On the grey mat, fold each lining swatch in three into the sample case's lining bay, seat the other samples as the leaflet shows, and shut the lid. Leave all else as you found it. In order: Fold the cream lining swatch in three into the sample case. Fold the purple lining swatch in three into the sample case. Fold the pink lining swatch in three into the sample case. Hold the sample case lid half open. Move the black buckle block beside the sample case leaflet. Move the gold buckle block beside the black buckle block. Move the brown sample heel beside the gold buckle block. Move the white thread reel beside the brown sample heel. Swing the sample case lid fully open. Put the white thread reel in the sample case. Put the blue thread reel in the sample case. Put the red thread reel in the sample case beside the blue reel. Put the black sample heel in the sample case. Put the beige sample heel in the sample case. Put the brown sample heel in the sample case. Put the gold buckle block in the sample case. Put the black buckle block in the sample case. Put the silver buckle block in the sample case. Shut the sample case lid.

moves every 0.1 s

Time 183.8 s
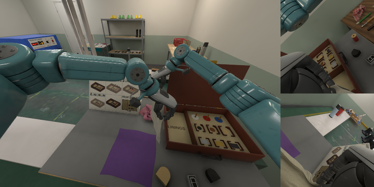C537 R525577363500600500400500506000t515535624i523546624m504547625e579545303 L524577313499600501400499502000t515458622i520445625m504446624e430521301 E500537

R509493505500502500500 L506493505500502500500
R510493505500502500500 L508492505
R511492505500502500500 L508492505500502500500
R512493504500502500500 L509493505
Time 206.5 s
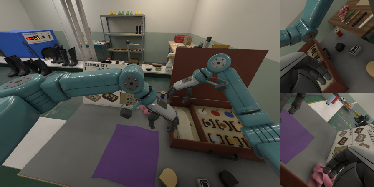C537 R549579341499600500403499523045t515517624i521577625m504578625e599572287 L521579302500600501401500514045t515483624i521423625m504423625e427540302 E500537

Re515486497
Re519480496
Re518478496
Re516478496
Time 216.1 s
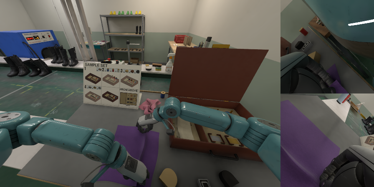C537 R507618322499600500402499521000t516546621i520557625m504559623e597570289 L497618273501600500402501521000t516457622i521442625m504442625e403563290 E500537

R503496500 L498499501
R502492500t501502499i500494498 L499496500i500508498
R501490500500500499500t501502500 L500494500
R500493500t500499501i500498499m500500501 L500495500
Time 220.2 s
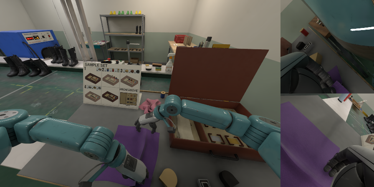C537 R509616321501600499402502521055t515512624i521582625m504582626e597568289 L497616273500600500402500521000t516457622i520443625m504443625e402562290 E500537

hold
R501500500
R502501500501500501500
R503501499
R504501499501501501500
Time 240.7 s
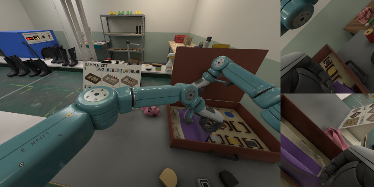C537 R582592358519598497403520517000t516545622i521557625m504561624e604549290 L574592309519598497403519516000t516457622i520443625m504443625e474546296 E500537

R495503501500500503500 L496502501500500503500
R495503501500500503500 L495503501500500503500
R496503501501500503500 L495503501501500503500
R496503500501500503500 L495503501501500503500
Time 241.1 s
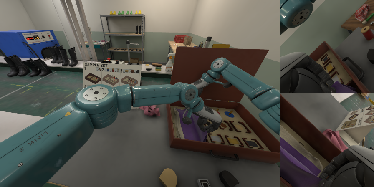C537 R579594358515599498403515517000t516545622i521557625m504561624e604551290 L572593309515599498402515516000t516457622i520443625m504443625e473544296 E500537

R496503500500500503500e502500499 L496503500500500503500e500503499
R496503501500500503500 L496503500500500503500e501504500
R496503501501500503500 L496503501500500503500e501502500
R495503500501500503500 L496504501501500503500
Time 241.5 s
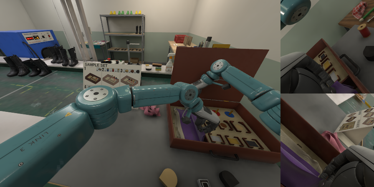C537 R577595358511599498402511517000t516545622i521557625m504561624e604551289 L570595309511599498402511516000t516457622i520443625m504443625e473545296 E500537

R496503500500500503500 L496504500501500503500
R496503501500500503500 L496503500501500504500
R496504501501500503500 L496503501500500504500
R496504501501500503500 L496503501500500503500
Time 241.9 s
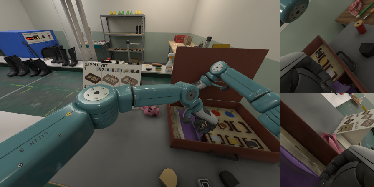C537 R575596359506600499402506517000t516545622i521557625m504561624e604553289 L568596309505600499401505516000t516457622i520443625m504443625e474544296 E500537

R496503500500500503500 L496504501500500502500
R496503500500500503500 L496504501501500503500
R496504500501501503500t501507497 L496504501501500503500
R497504501501501503500 L496503501501500503500
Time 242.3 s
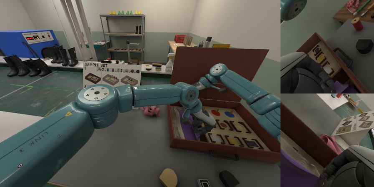C537 R574598359502600500402502518000t516545622i521557625m504561624e604555289 L566598310501600500401501516000t516457622i520443625m504443625e474544296 E500537

R496504501500500503500 L496503501e499504500
R495504501 L496504500500500502500e499505500
R496504500501500502500 L496504500500500502500e500504500
R497504500501500502500 L496504500500500502500
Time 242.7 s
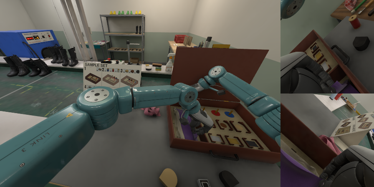C537 R572600359498600500402498518000t516545622i521557625m504561624e604556289 L564600310498600500401498516000t516457622i520443625m504443625e474546296 E500537

R497504501501500502500 L496504501500500502500
R496505501500500502500 L496505501500500502500
R496504500500500502500 L497504500501500502500
R496504500500500502500 L497504500501500502500
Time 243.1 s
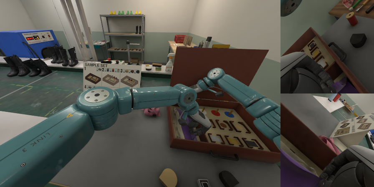C537 R570602359495600500402495518000t516545622i521557625m504561624e604558289 L563602310495600501401495516000t516457622i520443625m504443625e473546296 E500537

R497504500500500502500 L497504500500500502500e500505500
R497504501501500502500 L496504501500500502500e500506500
R497504501501500502500 L496504501500500502500e500504500
R497504500 L497504500501500502500e500503500
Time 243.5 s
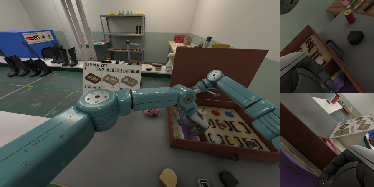C537 R569603360492600501402492518000t516545622i521557625m504561624e603559288 L561603311492600501402492516000t516457622i520443625m504443625e473548296 E500537

R496505500500500502500 L497505500501500502500
R496505501 L497504500500500502500
R497504501500500502500 L496504501500500502500
R497504500 L497505500
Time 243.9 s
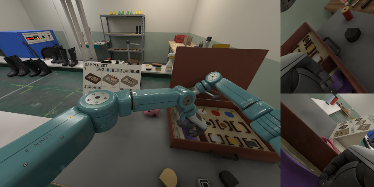C537 R567605360490599501402490518000t516545622i521557625m504561624e603560289 L559605311490599501402489516000t516457622i520443625m504443625e473549296 E500537

R496505500501500502500 L497505500500500502500
R496505501501500502500 L497505501500500502500
R497505501500500502500 L497504501501500502500
R497504500 L497504501
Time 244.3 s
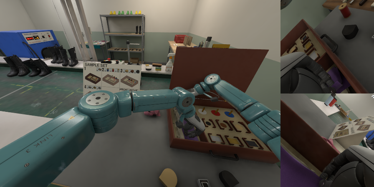C537 R565607360487599502402487518000t516545622i521557625m504561624e602562289 L558607311487599502402487516000t516457622i520443625m504443625e473549296 E500537

R498502500500500501500 L498503500500500501500
R500501500
hold
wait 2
R499501500 L499501500
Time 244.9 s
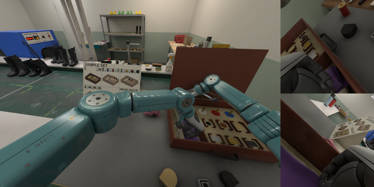C537 R565608360487599502403486518000t516545622i521557625m504561624e602563288 L557608311486599502402486516000t516457622i520443625m504443625e473549296 E500537

R498503501 L498503500
R497503501 L497503500e496508501
R498503500 L497502500e498509501
R499502500
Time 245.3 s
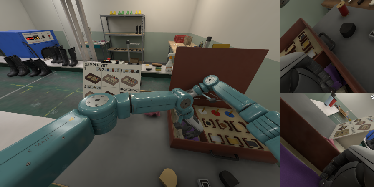C537 R564609360487599502403486518000t516545622i521557625m504561624e601563289 L556609311486599502402486516000t516457622i520443625m504443625e472552296 E500537

R499500500t501506498 L499501500
Rt500504499i499493498 Lt500496499i500506498m500503499
Rt500503499i500494498m500501500 Lt500504501i501501500m500499500
Rt500499500i500496499m500500501 Lt499509502i501497500m500496500
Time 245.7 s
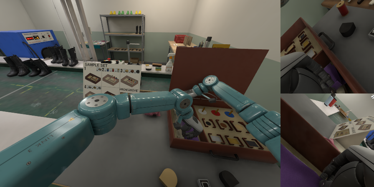C537 R564609360487599502403486518000t516544622i521557625m504561624e601563289 L556609311486599502402486516000t516458623i521443625m504443625e472552296 E500537

Rt500493501i500500499 L499499500t499510502i501496500
R499500500t500489502i500503500m500499501
Rt500489502i500506501m500500501 Lt500505500i500497500m500498500
Rt500492501i500506501m500502501 Lt500503500i500498500m500498500
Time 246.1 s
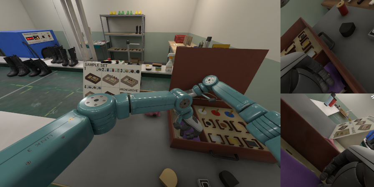C537 R564609360487599502403486518010t515535624i521560625m504561625e601563289 L556609311486599502402486516014t515468624i522439625m504439625e471552296 E500537

R500499500
hold
Rt500498500i500502500m500502500 Lt500503500i500497500m500497500
Rt500497500i500502500m500502500 L500499500
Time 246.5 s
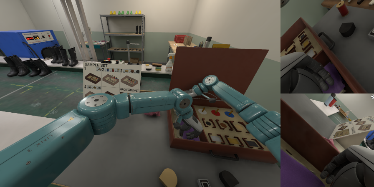C537 R564609360487599502403486518018t515531624i521563625m504563626e601563289 L556609311486599502402486516018t515470624i521437625m504437625e471552296 E500537

R500499500
hold
hold
hold
R500499500 L500498501
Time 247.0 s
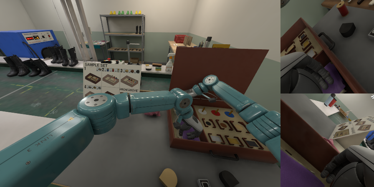C537 R564608360487599502403486518022t515528624i521565625m504565626e601563289 L556608311486599502402486516022t515472624i521435625m504435625e471552296 E500537

R500497500 L500496501
R500495501 L500495500
R500495500 L500495499
R499495500 L500495500
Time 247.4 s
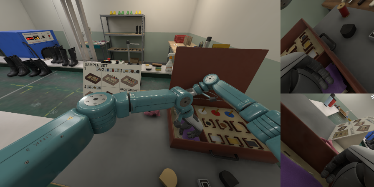C537 R563607360487599502403486518022t515528624i521565625m504565626e601562289 L556607311486599502402486516022t515472624i521435625m504435625e471551297 E500537

R499494500 L499494500
R499493500 L499494500
R500493500 L499493501
R500493500 L500493501
